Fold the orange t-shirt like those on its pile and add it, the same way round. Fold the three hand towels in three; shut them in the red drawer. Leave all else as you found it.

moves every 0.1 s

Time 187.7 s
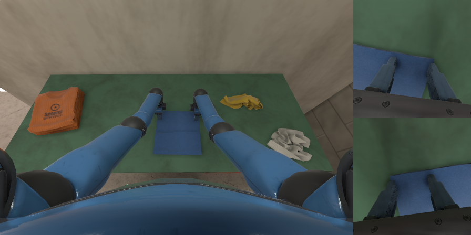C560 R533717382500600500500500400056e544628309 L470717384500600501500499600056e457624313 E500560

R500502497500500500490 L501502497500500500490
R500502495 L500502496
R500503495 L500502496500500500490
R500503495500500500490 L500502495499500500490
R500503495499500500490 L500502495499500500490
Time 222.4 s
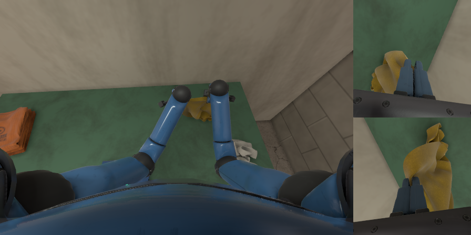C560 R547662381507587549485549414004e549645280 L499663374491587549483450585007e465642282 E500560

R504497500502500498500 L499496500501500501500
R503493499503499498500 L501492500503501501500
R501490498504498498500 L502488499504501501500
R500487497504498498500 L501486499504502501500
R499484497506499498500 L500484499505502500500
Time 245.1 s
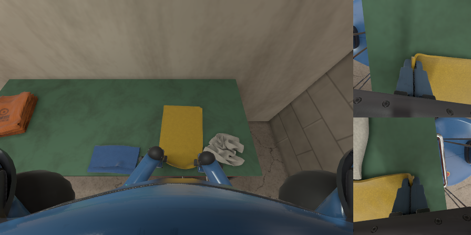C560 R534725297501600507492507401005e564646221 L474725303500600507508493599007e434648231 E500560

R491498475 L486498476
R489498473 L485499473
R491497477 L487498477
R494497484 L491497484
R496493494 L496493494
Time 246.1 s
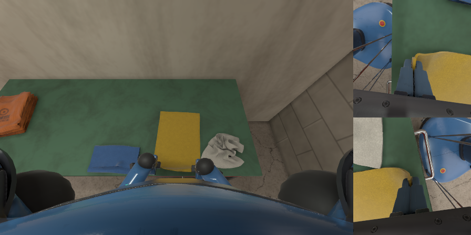C560 R529714289500599510491510401004e573643218 L467714295500600509508491599007e429644220 E500560

R501484520499500500500 L501484518499500500500
R501487524496500500500 L501487521497500500500
R502489528495500500500 L502489526496500500500
R503490531495500500500 L502491529495500501500
R503492532496500500500 L502493529495500501500
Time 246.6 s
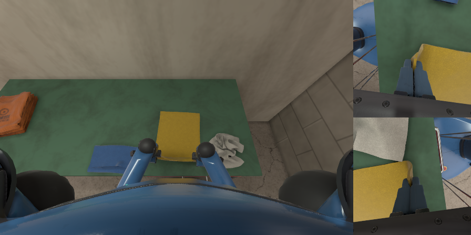C560 R530707303500600504491504400004e562647227 L468707308500600504508496600007e437649231 E500560

R503495531495500500500 L502496529495500501500
R502499529493500500500 L502499527493500501500
R502503528491500500500 L502503526491500501500
R503507528490500500500 L502507526490500501500
R502510528489500501500 L502509526489500501500
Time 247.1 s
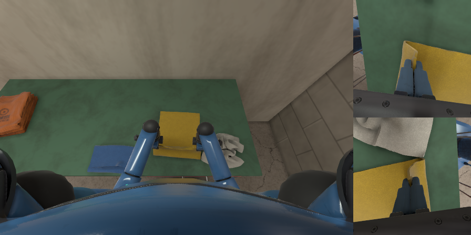C560 R532707319499599490491490401004e553651248 L469708323499599490508510599006e446651253 E500560

R502511526489500501500 L502511525489500501500
R502512524490500501500 L502512523490500501500
R502512522490500501500 L502511519491500501500
R501512520491500501500 L501511517491500500500
R501514518491500500500 L501513517491500500500
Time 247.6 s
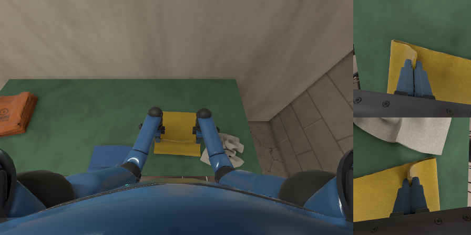C560 R533713331497596472492472404004e548648271 L470714333497596472508528596006e451647275 E500560

R501515516491500500500 L501514516491500501495
R501516516491500501500 L501516514492500501500
R501516514492500501500 L501515512492500501500
R501509507 L501509507
R500502501499500500500 L500502502499500500500
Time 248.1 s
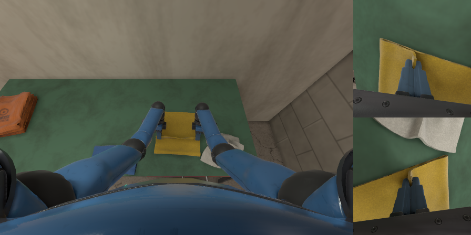C560 R533722339496590457492457410004e546640290 L471722341496590456507544590004e456637295 E500560

R500500498
hold
hold
hold
hold
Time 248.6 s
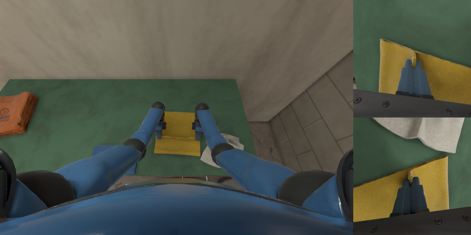C560 R533722340496590457492457410004e546640291 L470722342496590457508543590004e456637296 E500560

hold
L500500499
hold
L500500498
hold
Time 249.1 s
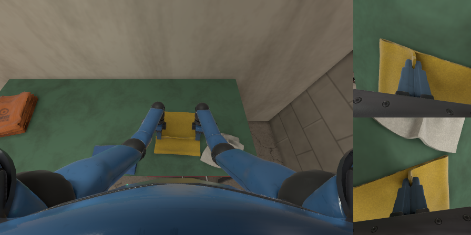C560 R533722340496590457492457410004e546640291 L470722341496590457508544590004e456637295 E500560

hold
hold
R500500503 L501500503
R501500505 L501500505
R501500506 L502500506
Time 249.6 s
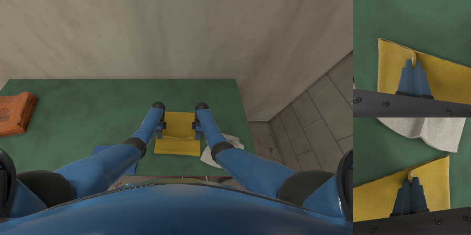C560 R533722340496590457492457410004e546639293 L471722342496590457508544590004e456636297 E500560

R500501506500500500510 L502501506500500500510
R500501505504500500508 L501501506504500499509
R501499504507500499521 L500499505508500499522
R501498502509500499500 L500498502509500500500
R500498503509500499525 L500498502509500500525
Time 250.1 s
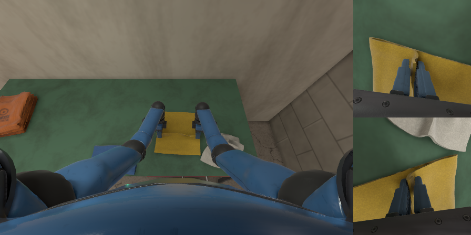C560 R534722343497594465492465407012e547641289 L471722345497594465508535593014e455639293 E500560

R500499503509500499500 L500498503509500499500
R500498505509500500500 L501498505509500499500
R500497509509500500500 L501497510508500499500
R500495514508500499506 L501495514508500499505
R500493518507500499500 L501493519508500499500
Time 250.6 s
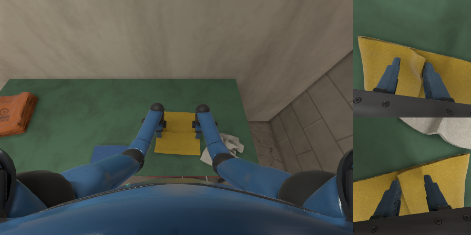C560 R534721348498598481492481402044e547644282 L472720350498598481508519598043e454643286 E500560

R500491523508500499500 L502492522507500500500
R500490524508500500500 L502489526508500500500
R499489525507500500500 L502488526508500499500
R499487525505500499500 L501488525505500499500
R499486524503500499500 L501487525503500500500
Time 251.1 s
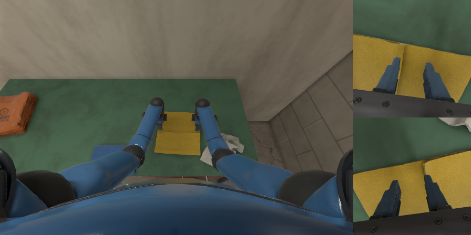C560 R534716359499600493492493401044e546642287 L473716361500600493509507599043e454640291 E500560

R500486524502500500500 L501486526
R500485525502499500500 L501485526502499500500
R500483526502499500500 L501483527502499500500
R499482526502500500500 L501482526502500500500
R499481526502500500500 L501480527502500500500
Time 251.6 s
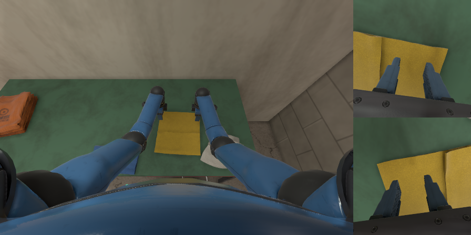C560 R534706375500600497492497400044e545636298 L473706377499600497508503600043e456633302 E500560

R500479527502500500500 L501480528502500500500
R500478528502500500500 L501478529502500500500
R499479526 L501479527
R500487516501500500500 L501487517501500500500
L500495505
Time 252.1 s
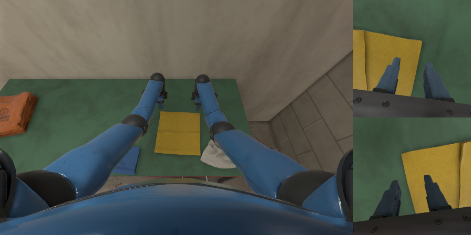C560 R533696388500600500492500400044e544627309 L474697391500600500508500600043e458622314 E500560

R500500499
hold
L500500499
hold
R500502500 L500502501
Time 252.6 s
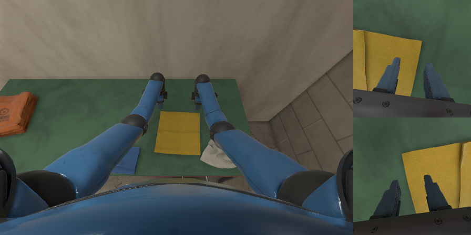C560 R533696388500600500492500400044e544627309 L474696391500600500508500600043e458622315 E500560

R500508500e500508500 L500508500e500509499
R500516500e500517500 L500515500e499519498
R500522500e500522500 L500522499e500523499
R500525500e500521500 L500526500e500520501
R500524500e500520500 L500525500e500520501
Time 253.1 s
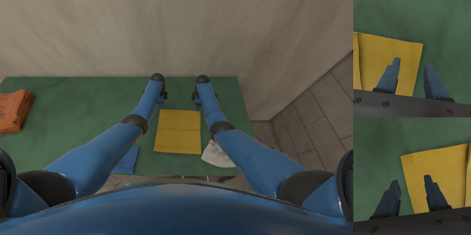C560 R533698388500600500492500400044e544627309 L474698391500600500508500600043e458622315 E500560

R500521500e500521500 L500521501e500521500
R500521500e500521500 L500521500e500522500
R500521499e500522500 L500521499e500522499
R500517499e500522499 L500517499e499523498
R500510499e500518499 L500510500e499519498
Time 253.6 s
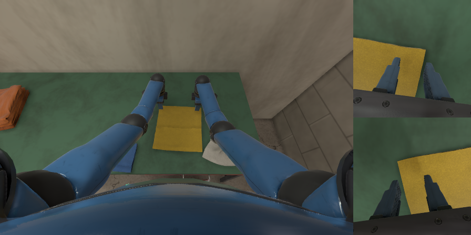C560 R533697388500600500492500400044e544627309 L474697391500600500508500600043e458622314 E500560

R500503500 Le500508499
L500499500
hold
R500500499
hold
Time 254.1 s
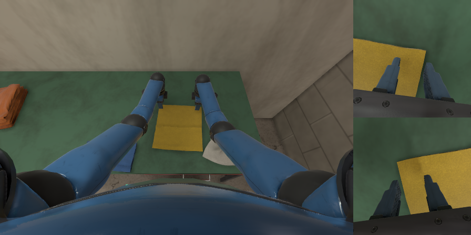C560 R533696388500600500492500400044e544627309 L474696391500600500508500600043e458622314 E500560

R500502500 L500502500
R500508500e500508500 L500508500e500509499
R500514500e500516500 L500515499e500517499
R500516500e500518499 L500517499e500519499
R500511500e500512500 L500511501e500512500
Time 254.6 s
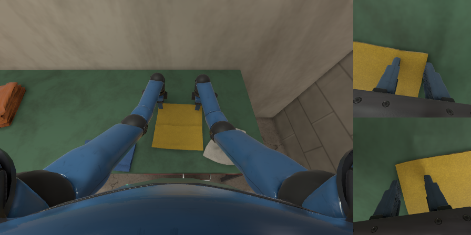C560 R533696388500600500492500400044e544627309 L474696391500600500508500600043e458622314 E500560

hold
hold
L500499499
hold
hold
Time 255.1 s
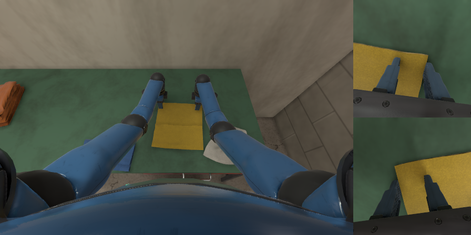C560 R533696388500600500492500400044e544627309 L474696391500600500508500600043e458622315 E500560

R502502500499500500500 L500501500499500500500
R504503500497500500500 L500502501
R505502501497500500500 L500502502498499500500
R505501501497499500500 L500503502497499500500
R505502500497499500500 L500502503498500499500
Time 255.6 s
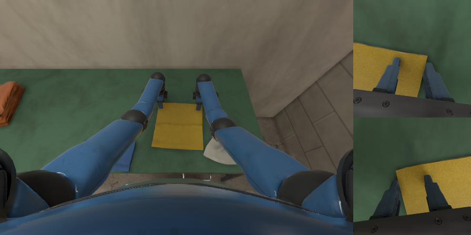C560 R535697388500600496493496400044e545625312 L474697392499600497507503600043e459618318 E500560

R505503501497500500500 L500502501498500499500
R503504500 L500503500499500500500
R501504500 L500504500
R500505500 L500506499
R500505500 L500505500
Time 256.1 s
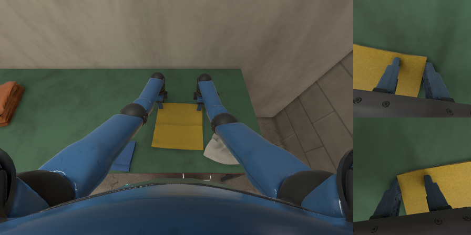C560 R537699388500600493493493400043e545621315 L474700392500600495507505600043e459613321 E500560

hold
R500504499500500500494 L500503499500500500494
R500504498
R500504497499500500490 L500503497499500500490
R500504496 L500503496
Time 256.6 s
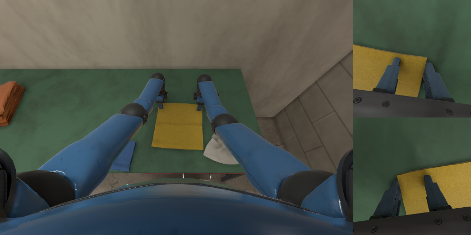C560 R537700389500600494493494400037e545622315 L474700392500600496507504600038e459614322 E500560

R500503495499500500490 L499502496499500500490
R500503494 L499502495499500500490
R500503495499500500490 L499503495499500500490
R500503495499500500490 L500503495
R500504495499500500491 L500503495500500500490
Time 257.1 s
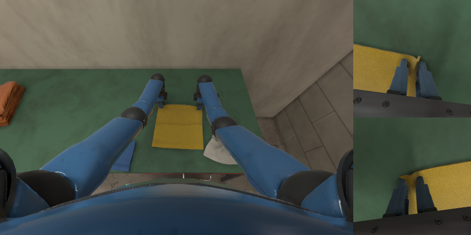C560 R537699387499600494493494400018e546624313 L474700391500600495507505600019e459617319 E500560

R500503495 L500503495500500501491
R500503496499500499497 L499502496499500501497
R500503496 L499502496499500500500
R500503495 L499502496
R500503495 L500502495
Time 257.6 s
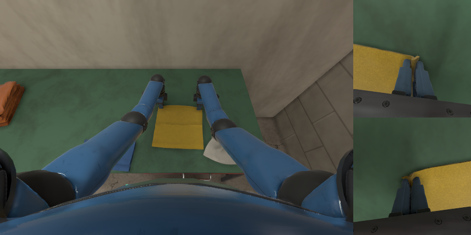C560 R537699385500600494493494400006e545626311 L474700389500600496507504600010e458620316 E500560

R500502495 L500502495
hold
R500503498
L499502499499500500490
hold
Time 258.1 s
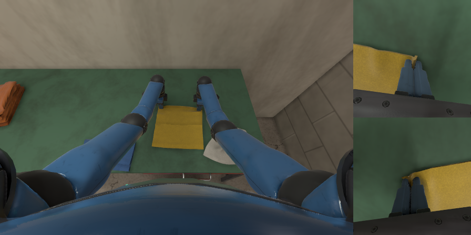C560 R537700384500600493493493400006e545627310 L474700388500600495507505600005e458621316 E500560

L500502499500500500500
hold
hold
R500496497502500500500 L499496497501500500500
R500489494504500500500 L499489495503500500500
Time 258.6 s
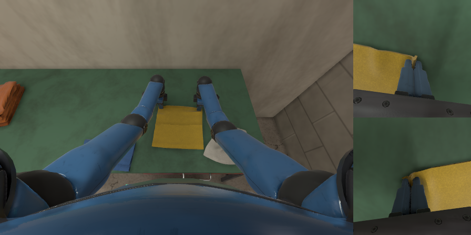C560 R537699384500600494493494400006e546628309 L474699388500600495507505600005e458623314 E500560

R499485492504500500500 L499484493503500500500
R499483490505500500500 L500482490504500500500
R499481486507499500500 L499481486506500500500
R499480482508499499500 L499480482508500499500
R499480478508500499500 L499480478509500499500
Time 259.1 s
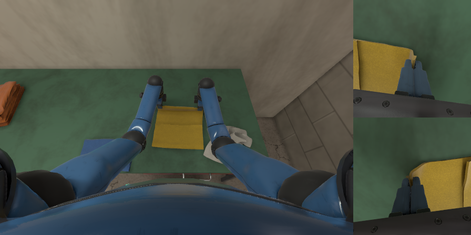C560 R536689377500600506493506400006e546638295 L473689381501600506507494600005e455635300 E500560

R499482476509500499500 L498483475509500500500
R498487475509500499500 L498487474509500500500
R498492474509500500500 L499491474509500499500
R499494473509500500500 L499494474509500499500
R499495473509500499500 L498495474509500500500
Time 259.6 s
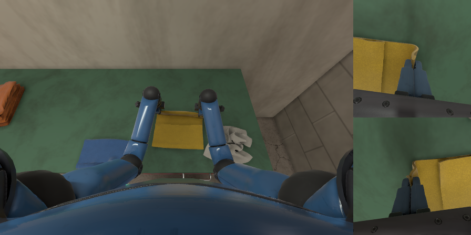C560 R535683364501597523493523403006e548647274 L472682368502597523507477597005e452645279 E500560

R498496473509500499500 L498497473509500500500
R498498473509500499500 L498498473509500499500
R498500473508500499500 L498500472509500499500
R498502473508500500500 L498502473509500500500
R499505473508500500500 L499505473508500500500
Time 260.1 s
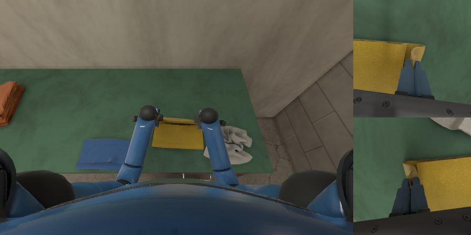C560 R534682349503592539494539408006e552651252 L471682353503592539507461592005e447650256 E500560

R499507473508500499500 L499507473508500499500
R498507474509500499500 L499508474509500499500
R498508475509500500500 L498508475509500500500
R499509476507500500500 L498508476507500500500
R499509477505500500500 L498509477505500499500
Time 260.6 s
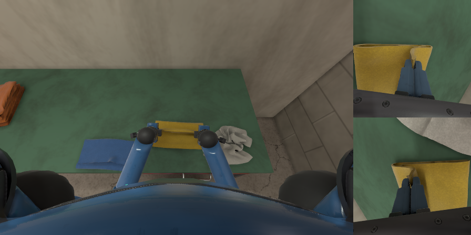C560 R533685336504585552494552415006e560648230 L470686340504586552506448585005e439649235 E500560

R499510479504500500500 L499510480505500499500
R499511482504500500500 L499510483505500500500
R499509485 L499509485
R499508488 L499508487
R499507491 L499507490
